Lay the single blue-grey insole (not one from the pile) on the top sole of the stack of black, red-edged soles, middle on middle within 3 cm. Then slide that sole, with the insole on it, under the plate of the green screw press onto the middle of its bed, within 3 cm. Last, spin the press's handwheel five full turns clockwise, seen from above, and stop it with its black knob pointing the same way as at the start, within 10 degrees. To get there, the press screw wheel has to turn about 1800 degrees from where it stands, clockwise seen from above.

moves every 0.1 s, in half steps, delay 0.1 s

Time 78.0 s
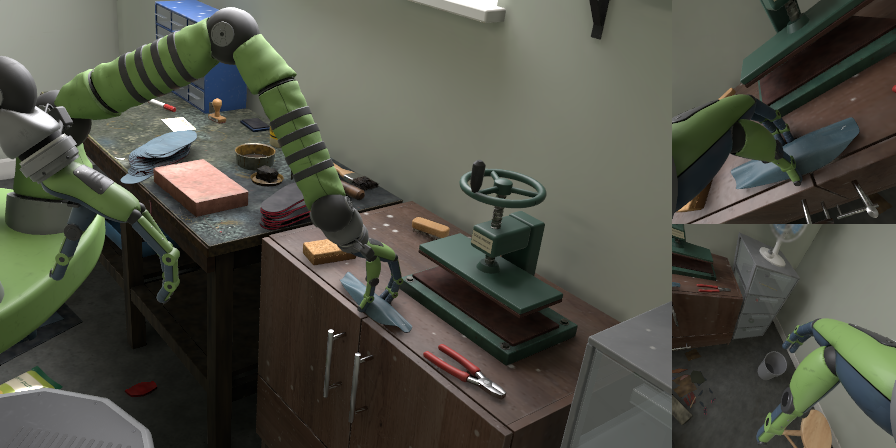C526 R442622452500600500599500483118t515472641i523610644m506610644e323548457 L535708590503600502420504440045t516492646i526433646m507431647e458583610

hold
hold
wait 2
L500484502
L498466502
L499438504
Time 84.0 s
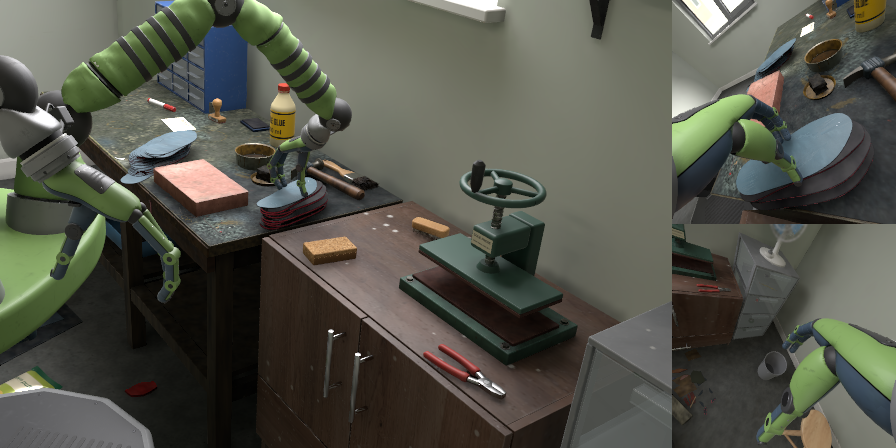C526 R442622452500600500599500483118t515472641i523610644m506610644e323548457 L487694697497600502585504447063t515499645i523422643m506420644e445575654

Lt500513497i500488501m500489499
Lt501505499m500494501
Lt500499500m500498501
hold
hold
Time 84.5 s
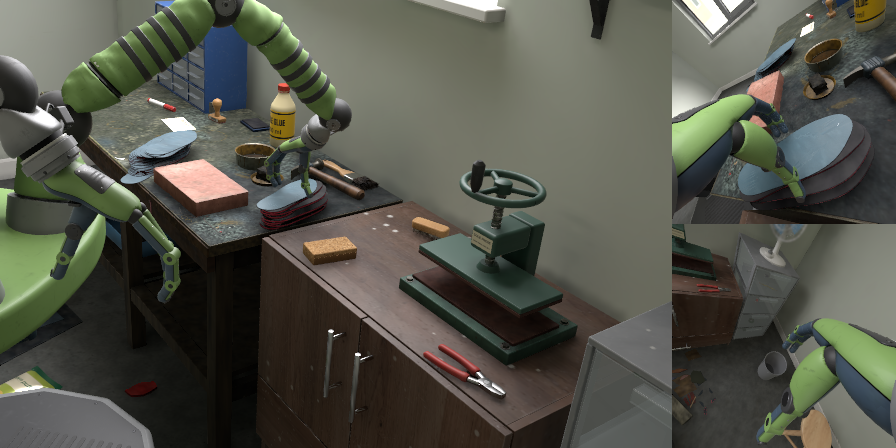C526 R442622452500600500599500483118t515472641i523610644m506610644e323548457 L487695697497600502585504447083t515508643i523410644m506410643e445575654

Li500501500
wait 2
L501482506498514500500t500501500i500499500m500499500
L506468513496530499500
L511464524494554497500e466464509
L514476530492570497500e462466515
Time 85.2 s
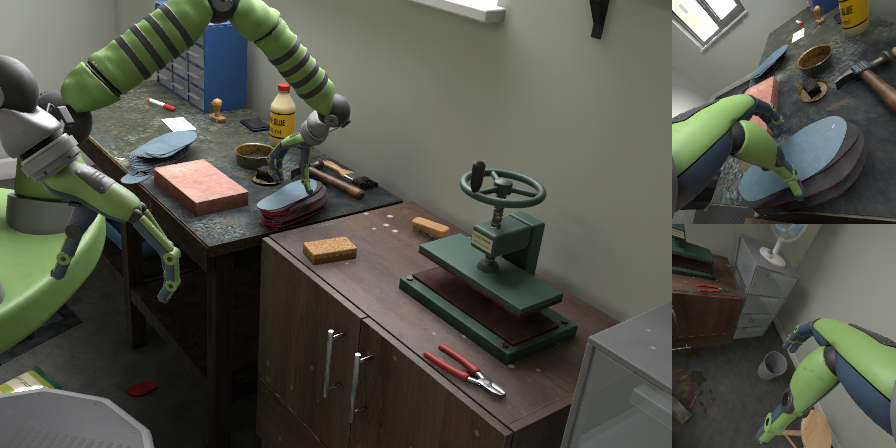C526 R442622452500600500599500483118t515472641i523610644m506610644e323548457 L488691699497600501575503434084t515508643i523410644m506409643e442572655

L519488539490584497500e459468520
L520494541488590498500
L522496542488594498500
L520496541488596496500
L522496542488596496500
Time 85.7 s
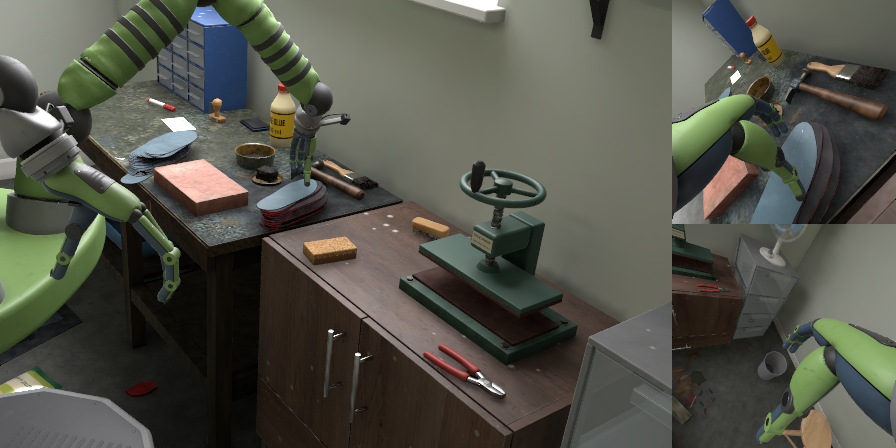C526 R442622452500600500599500483118t515472641i523610644m506610644e323548457 L493689708497600494516494401084t515508643i523410644m506409643e433566660

L522496542488594496500
L521496539488588496500
L519496539488582496500
L514496528490562497500
L508498517494536497500
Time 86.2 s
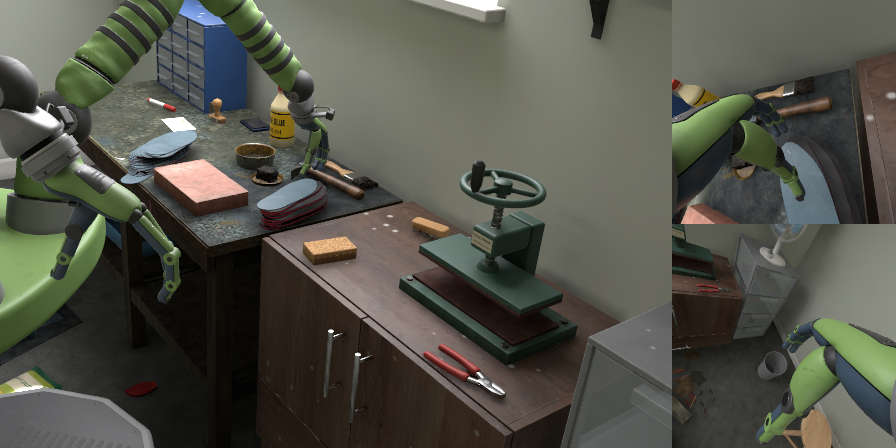C526 R442622452500600500599500483118t515472641i523610644m506610644e323548457 L497689716492599489452486414084t515508643i523410644m506409643e424565670

hold
L500498500500502498500
hold
L498498500
hold
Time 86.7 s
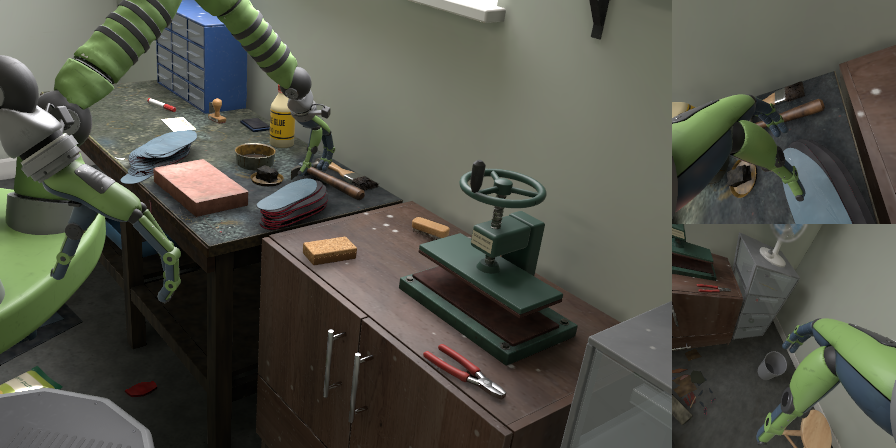C526 R442622452500600500599500483118t515472641i523610644m506610644e323548457 L498689717492599488447486417084t515508643i523410644m506409643e423566671

L496514499
L496538499500498498500
L495546495
L493534491e516512500
L486512482
L481502475
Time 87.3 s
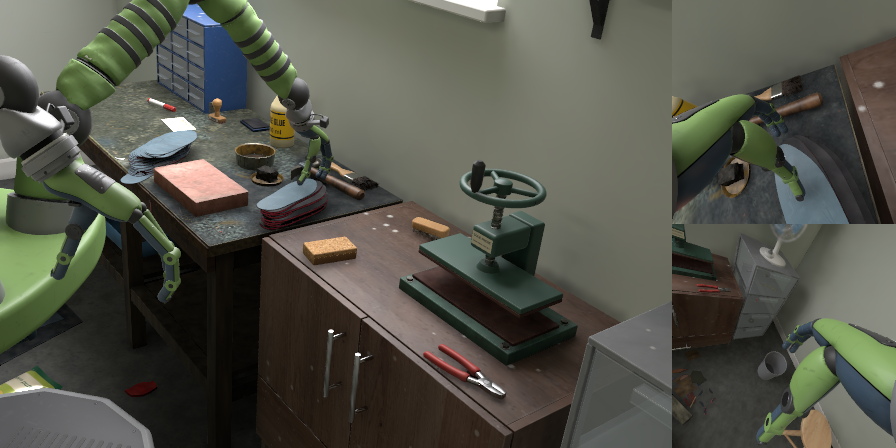C526 R442622452500600500599500483118t515472641i523610644m506610644e323548457 L497696716493599488447487416084t515508643i523410644m506409643e427568671

L477498466
L475498462
L473498460
L473498460
L473498460
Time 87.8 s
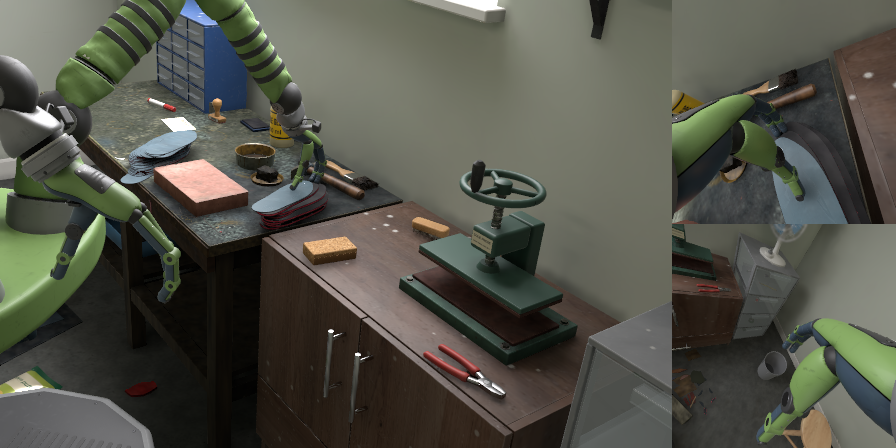C526 R442622452500600500599500483118t515472641i523610644m506610644e323548457 L493696708493599488447487416084t515508643i523409644m506409643e426564666

L471498460
L471498460i501501500
L473498460
L479500467
hold
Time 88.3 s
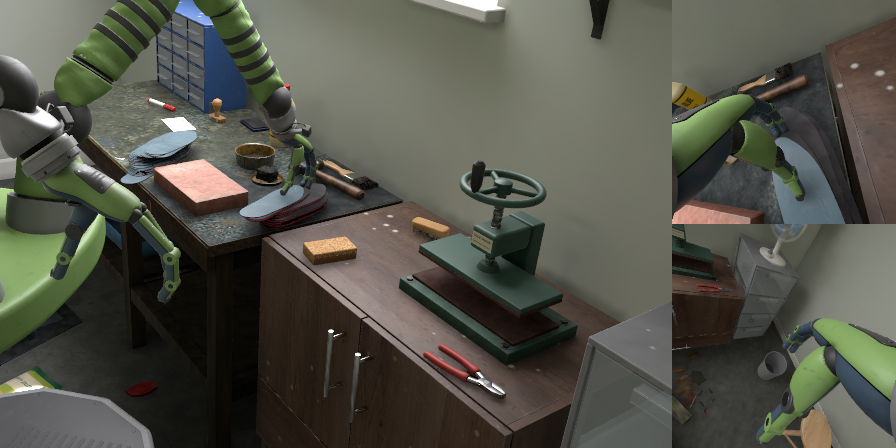C526 R442622452500600500599500483118t515472641i523610644m506610644e323548457 L487696700493599489447487416084t515508643i524409644m506409643e425560662

hold
L498498500i499502500
hold
Li499501500
L501496506t500495501m500506500
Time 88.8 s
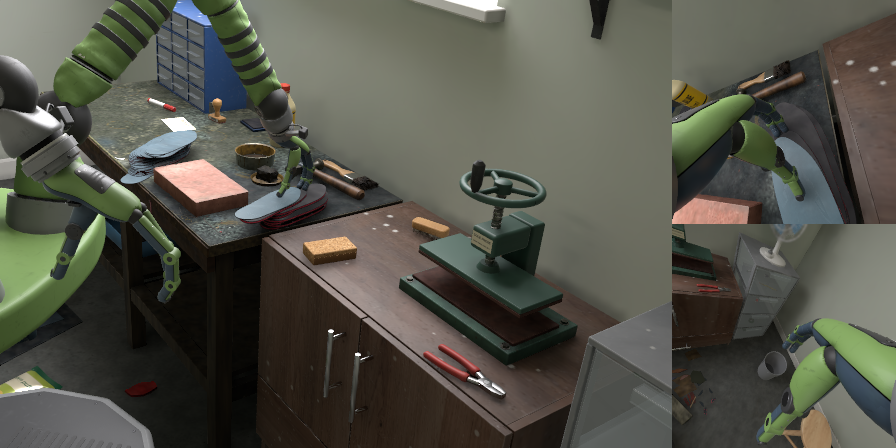C526 R442622452500600500599500483118t515472641i523610644m506610644e323548457 L486696698493599489447487416084t515508643i523409644m506409643e425559661

L508492515t500490502m500512500
L511482522t500490502m500512500
L511466520t500489501i500499500m500512500
L505456505495508503500t500489501m500512500
L500454486491524509500t500489501m500511500
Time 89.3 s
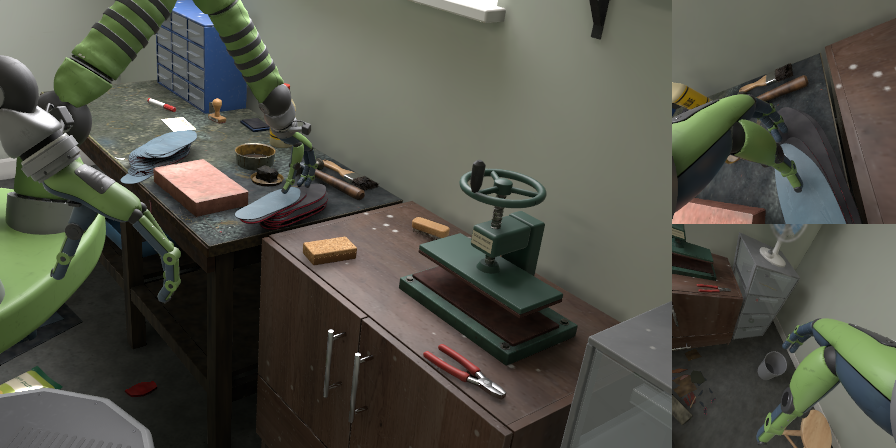C526 R442622452500600500599500483118t515472641i523610644m506610644e323548457 L488694701493599488447486416066t515498645i523410644m506423643e424559662

L494462469486540514500t500497501i500505500m500501500
L492474458483550518500t500487502i500515499m500502499
L492482454481554519500t500496500i500505500m500502500
L492490446480562523500i500505500
L491492436480572529500i500506501
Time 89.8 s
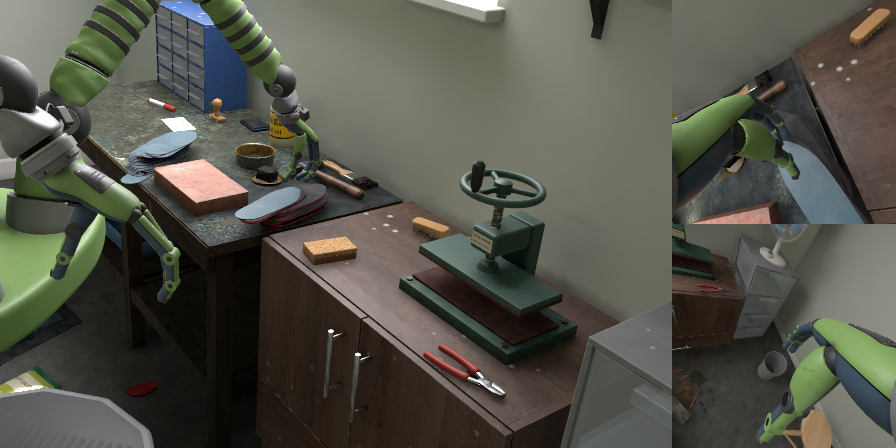C526 R442622452500600500599500483118t515472641i523610644m506610644e323548457 L486686693476595482426470439042t515483647i523418643m506433643e414558671

L488496426483580536500i500512500
L489500420486584540500i500512500
L488504415490586543500t500494501i500503499m500502500e547542513
L486512413496586544500t501483501i499506498m500505499e558544502
L484518413502586543500t500501500i500503500m500499500
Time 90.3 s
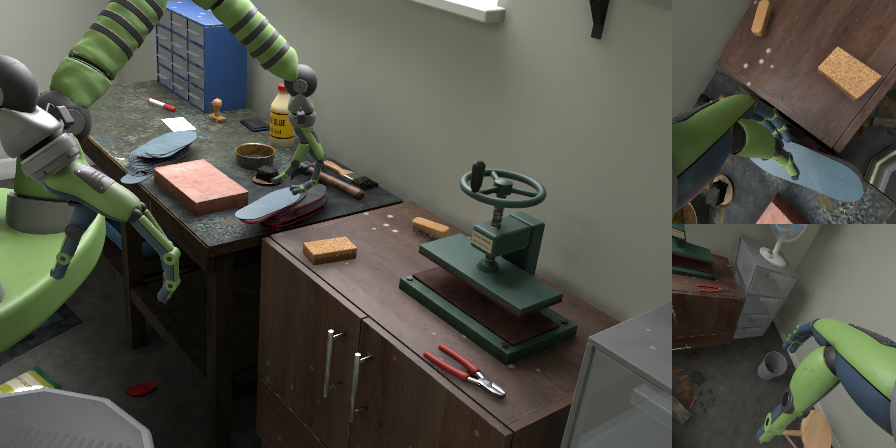C526 R442622452500600500599500483118t515472641i523610644m506610644e323548457 L482685677442582498418442495034t515481647i523430643m506435643e421566675

L483522411510584542500
L481528410514584540500
L479532408519584539500
L480528426516570531500
L488514456512542518500t500501500
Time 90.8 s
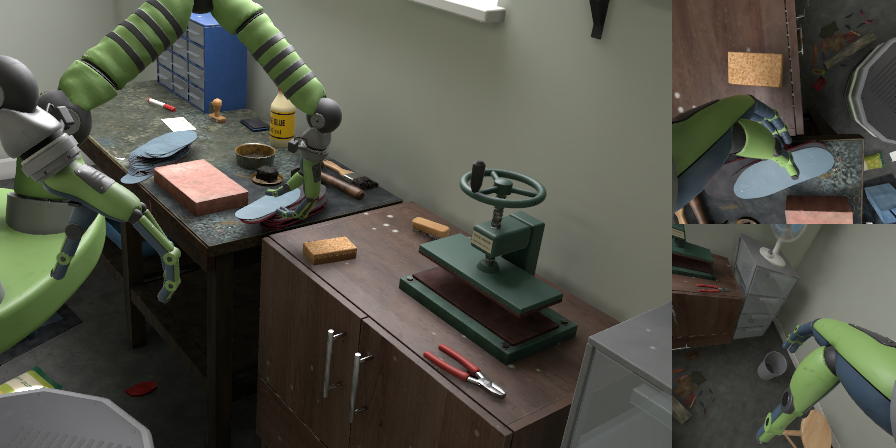C526 R442622452500600500599500483118t515472641i523610644m506610644e323548457 L478690660434558547452419533036t515484647i523433644m506433643e438575666

hold
hold
hold
hold
L490520503498502500500
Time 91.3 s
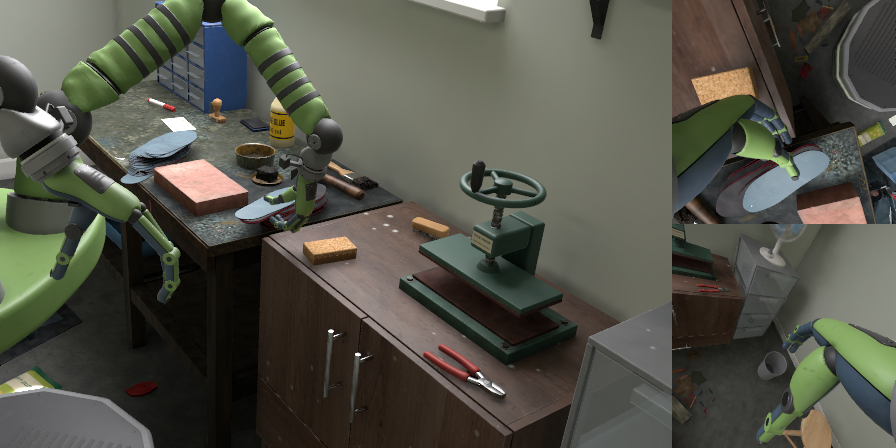C526 R442622452500600500599500483118t515472641i523610644m506610644e323548457 L477691657437553557460415535036t515485647i523433644m506433643e440575664

L483538504498504500500
L475548508500506500500e510524514
L474540510500506500500e504518513
L471526520
L468512528
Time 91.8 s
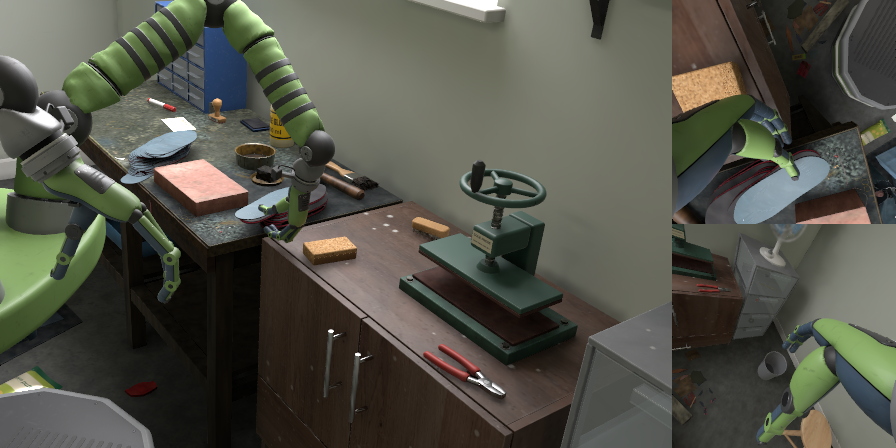C526 R442622452500600500599500483118t515472641i523610644m506610644e323548457 L473699658439553559462415537036t515485647i523433644m506433643e441578666

L467500532
L467498530
L479498521
hold
hold
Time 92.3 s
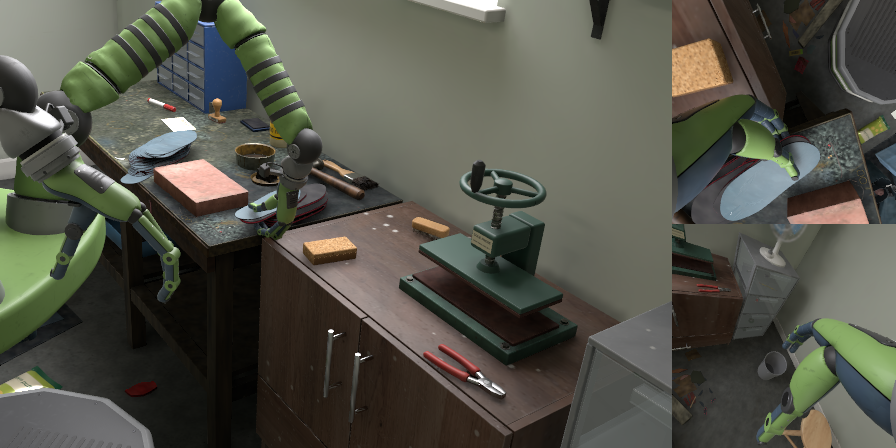C526 R442622452500600500599500483118t515472641i523610644m506610644e323548457 L467700664440554559462416537036t515485647i523433644m506433643e437576668

hold
Lt500496500i500504500m500504500
hold
Lt500496500i500505500m500505500
Lt500496500i500504500m500505500
Lt500496500i500504500
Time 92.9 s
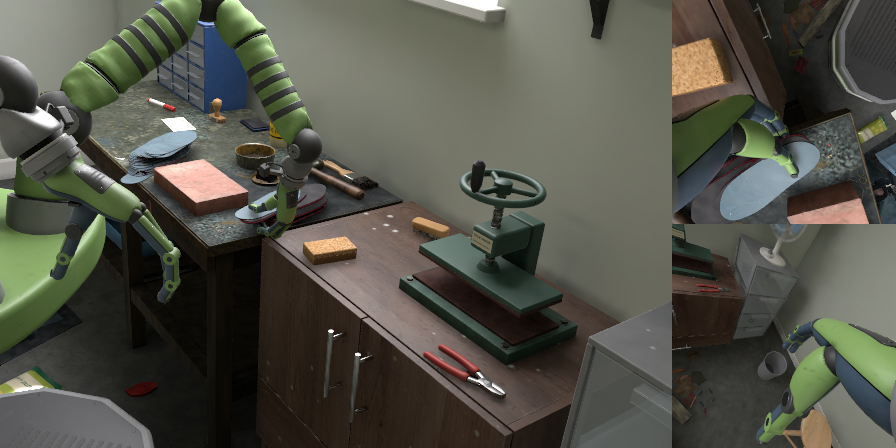C526 R442622452500600500599500483118t515472641i523610644m506610644e323548457 L467700664439553559462415537029t515481647i523438644m506437643e437576668

Lt500496500i500505500m500505500
Lt500496500i500505500m500505500
Lt500496500i500505500
Lt500496500i500505500m500505500
Lt500496499i500505500m500505500
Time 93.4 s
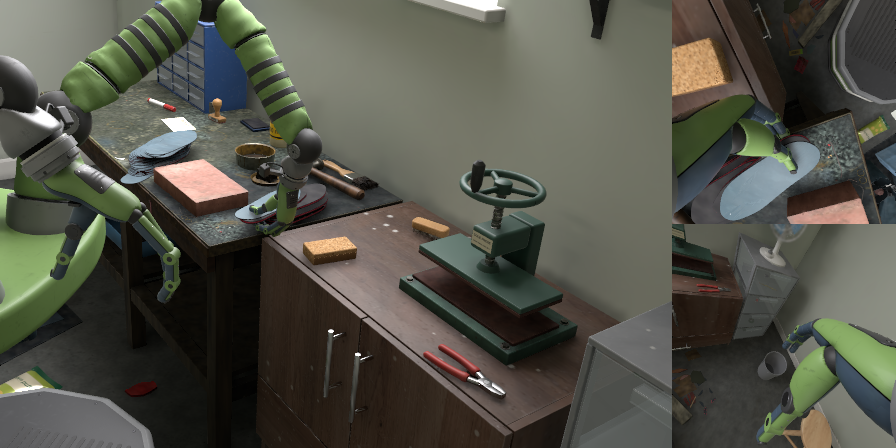C526 R442622452500600500599500483118t515472641i523610644m506610644e323548457 L467700664439553559462415537016t515475647i523445644m506445643e437576668

Lt500501500i501500500
Lt500497500i500502499m500500499
Lt501487500i498508496m500502498
Lt502473498i497514493m500506496
Lt502466496i496518492m500509496
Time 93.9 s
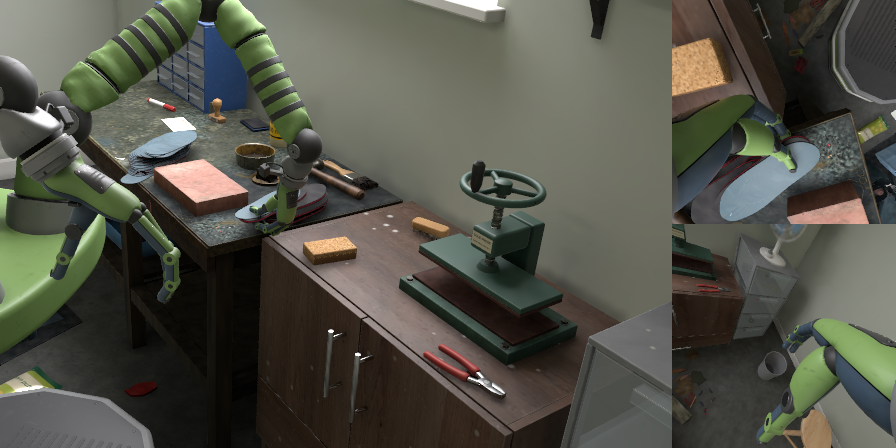C526 R442622452500600500599500483118t515472641i523610644m506610644e323548457 L467700664439553559462415537009t515472647i523448643m506448643e437576668

Li497518491
L498500500t502467495i497520491m500509496
hold
hold
L498500500
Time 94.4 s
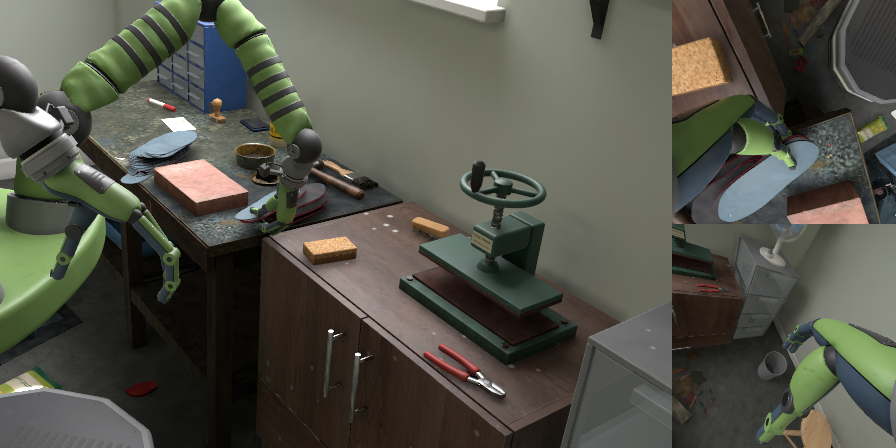C526 R442622452500600500599500483118t515472641i523610644m506610644e323548457 L467700664439553559462415537006t516471647i525449643m506449643e437576668

hold
hold
hold
L498472500
L498446498498502500500
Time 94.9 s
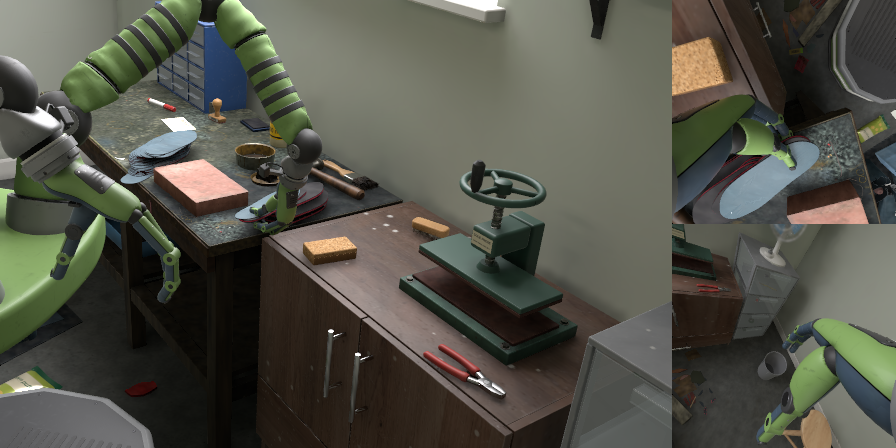C526 R442622452500600500599500483118t515472641i523610644m506610644e323548457 L467700664439553559462415537006t515471647i526450643m507449643e437576668

L504432488500510500500
L512440475500522500500
L525456451502540502500
L536470434502556502500t505467495m499512494
L544482417504568503500e532502462
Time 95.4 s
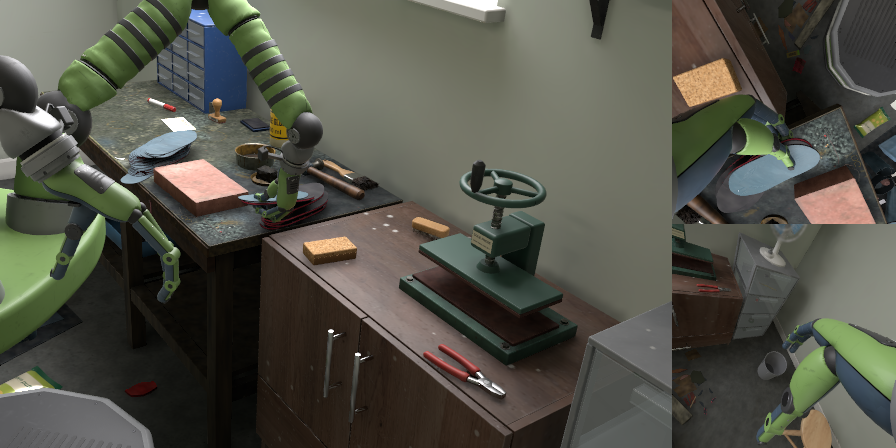C526 R442622452500600500599500483118t515472641i523610644m506610644e323548457 L471688659450553568469415542006t513470646i526451643m507447644e435569663

L547490412504574501500
L547494410504578499500t508468495i494516491m498514493
L547494412504578499500
L547492414504578499500
L546492416504578499500
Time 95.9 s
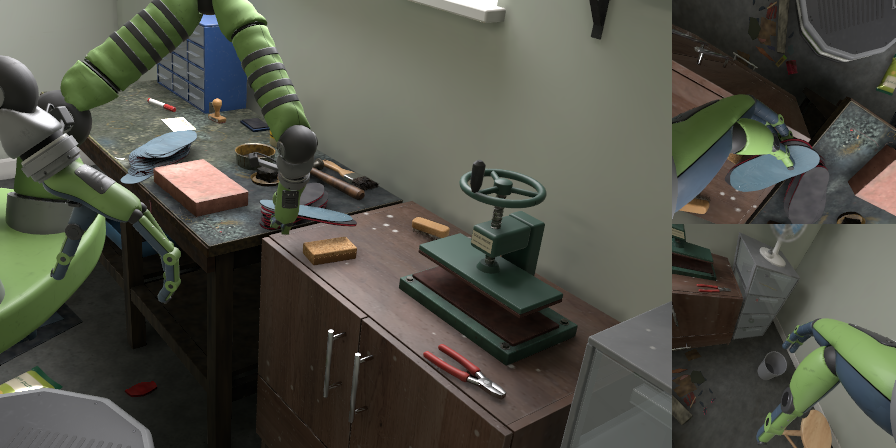C526 R442622452500600500599500483118t515472641i523610644m506610644e323548457 L484686641496550586497413550006t513470646i525451643m506446644e442570653

L548492418502578498500e516504470
L548494418502576498500e518508474
L555498415502564498500t509468496i494517491
L557502411503550496500
L566508404500530498500
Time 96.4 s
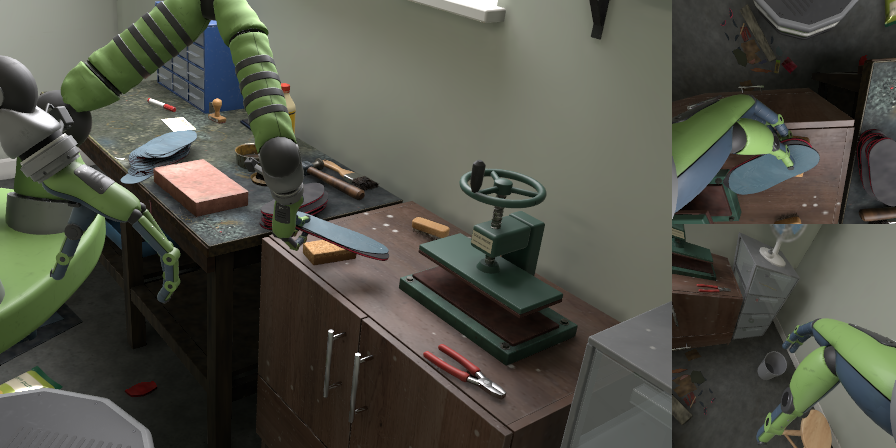C526 R442622452500600500599500483118t515472641i523610644m506610644e323548457 L499685622544548576523412542006t514469646i523450643m505447644e447572646

L571512399500516498500
L576514396
L576516396
L577516398e551568425
L577518402e547572424
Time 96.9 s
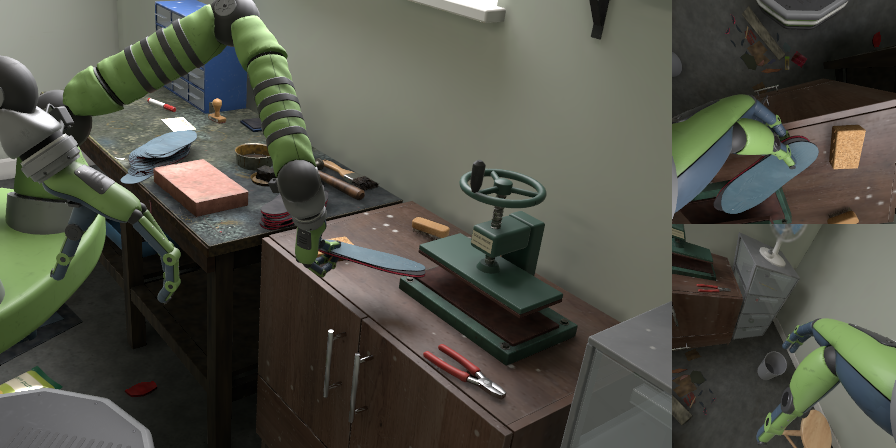C526 R442622452500600500599500483118t515472641i523610644m506610644e323548457 L516688598551547572527412539005t515469647i522449644m505448643e459584630

L575520414
L573522430
L572524450t505468495i497520490m500511494
L568524463
L545516480
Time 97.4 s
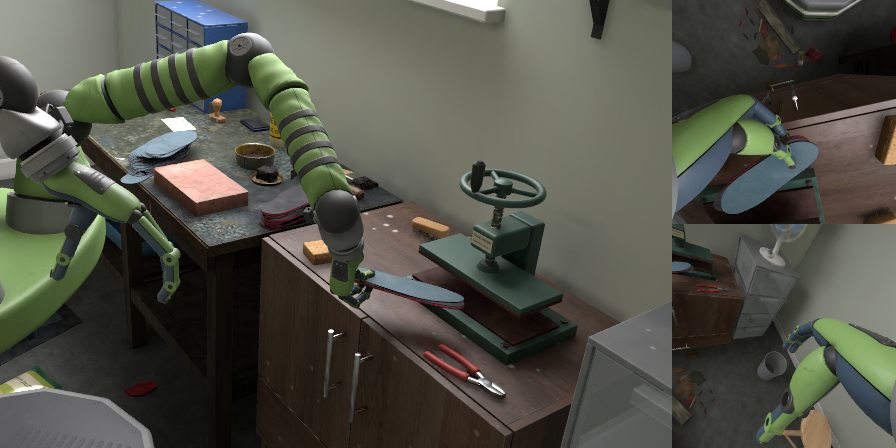C526 R442622452500600500599500483118t515472641i523610644m506610644e323548457 L532692582551547572527412539005t515469647i521449644m505448643e465597617

hold
hold
L500498502
hold
hold
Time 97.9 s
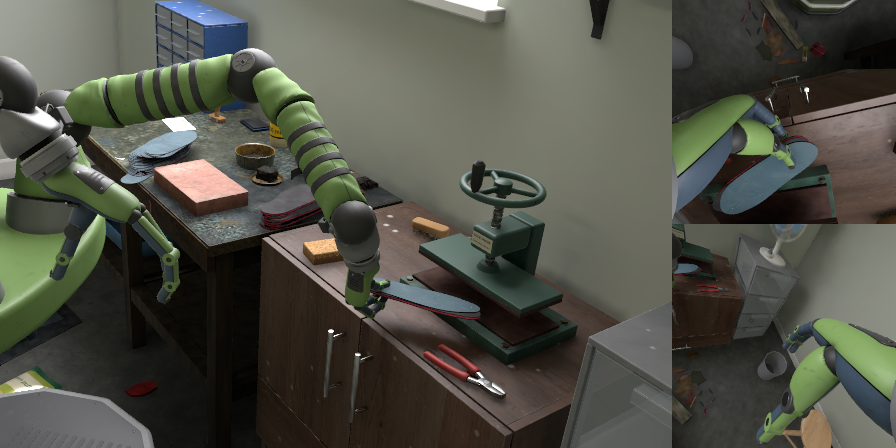C526 R442622452500600500599500483118t515472641i523610644m506610644e323548457 L538695579552547572526412539005t515469647i520449644m505448643e467601613

L517504507507502497500
L536508513511502495500
L552512520515502494500
L556510520511502495500
L553506522e510542483
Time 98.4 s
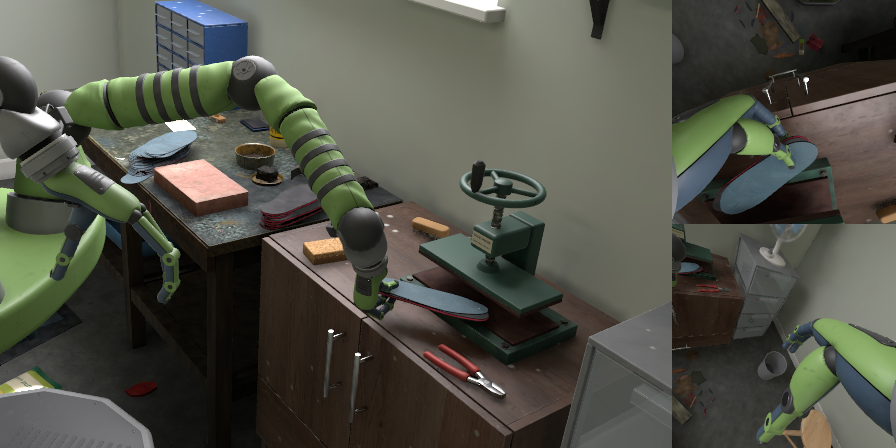C526 R442622452500600500599500483118t515472641i523610644m506610644e323548457 L545696582553541574525409533005t515469647i520449644m505448643e468607609

L555502524504500501500e510546489
L555500524t505468495
L553502522
L549504521
L542508518498502500500
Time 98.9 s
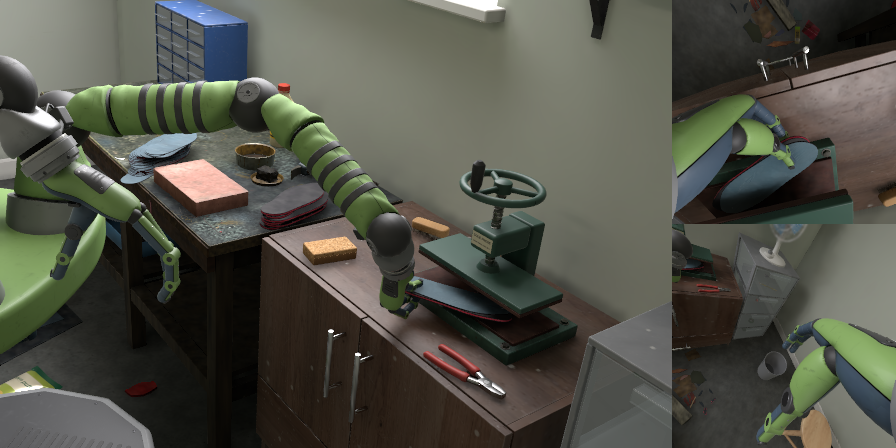C526 R442622452500600500599500483118t515472641i523610644m506610644e323548457 L557697587553540575525408531005t514469647i520449644m505448643e470616606

L526512514494502501500
L515514508492500499500
L503512505494500499500
hold
L498500502
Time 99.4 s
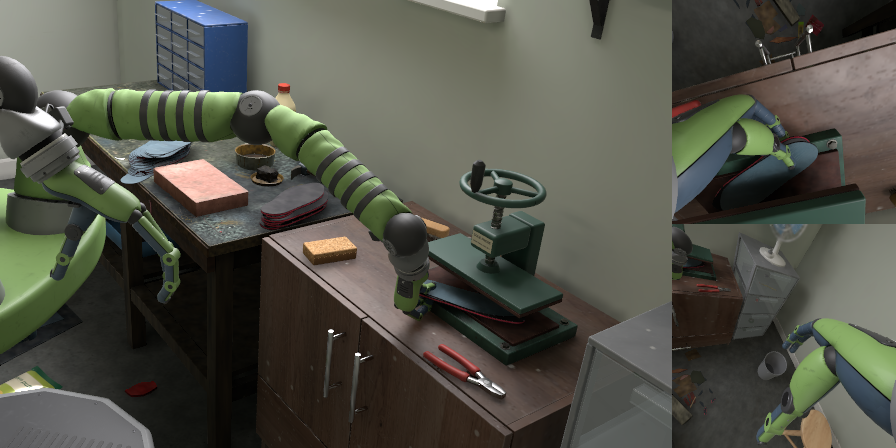C526 R442622452500600500599500483118t515472641i523610644m506610644e323548457 L562700589553542574526409534005t514469647i520449644m505449643e470620606

hold
Lt504468495i499519491m500510496
Lt503476497i499514494m500507497
Lt501492500i499505498m500503499
L500500502498500502500t500501500i499500500m500499500
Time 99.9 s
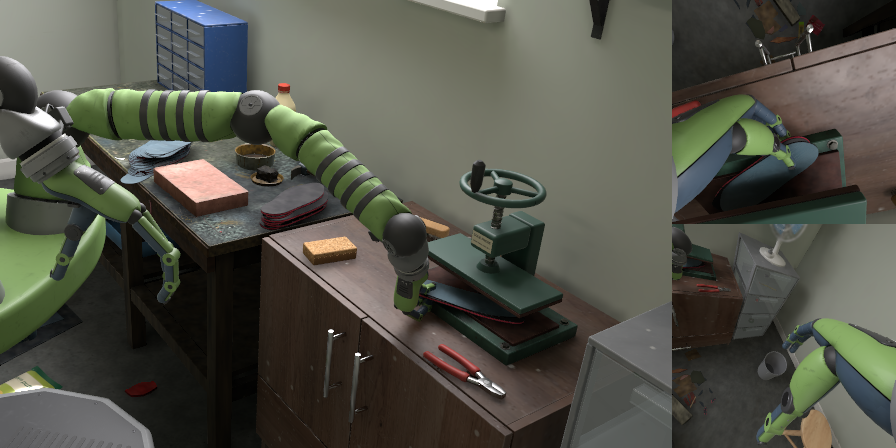C526 R442622452500600500599500483118t515472641i523610644m506610644e323548457 L562700589553542573526409534006t514470647i522449644m505449643e470620606

Lt500501500i499499500
L500500502495500503500t500501500i499498500m500497500
L498500502493500503500i499497500m500496500
L498500502491500505500t500504500i500494500m500491500
L498500502489500506500t501509500i501491500m500486501
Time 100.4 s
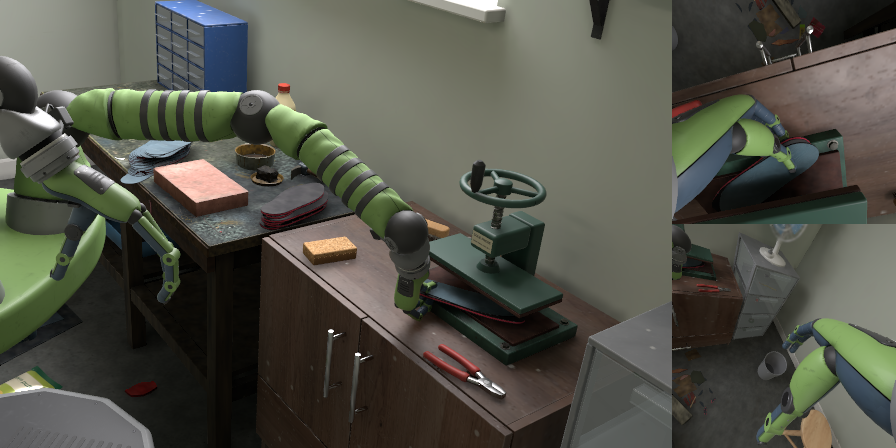C526 R442622452500600500599500483118t515472641i523610644m506610644e323548457 L562700589553545572527411536011t514473647i520447644m505448643e471620607

L500498502487500508500t501509500i502493500m501487501
L500496502484500510500t501505500m501489502
L498496502484500510500t500501500m501497501
L498496502489498508500i501499500m500503501
L498496500491500507500m500504500
